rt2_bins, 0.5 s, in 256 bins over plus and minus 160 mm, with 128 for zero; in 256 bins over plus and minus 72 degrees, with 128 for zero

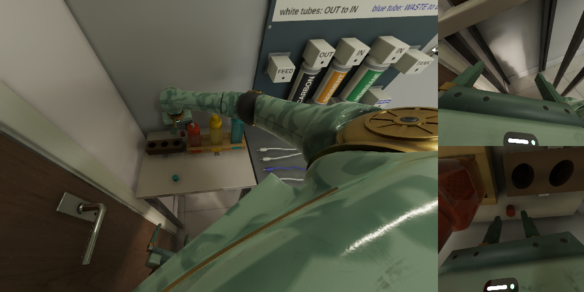R 602 -225 867, 19 -9 -98, 40 92 0, 41. L 286 34 726, 68 -62 -39, -73 -52 -46, 110. Base. Head -39 54. Camera 103 -46 1427, 46 -37 -81, -63 -78 0

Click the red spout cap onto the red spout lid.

0 130 127 118 128 128 127 159 128 128 128 128 128 128 0 128 128 128 128 128
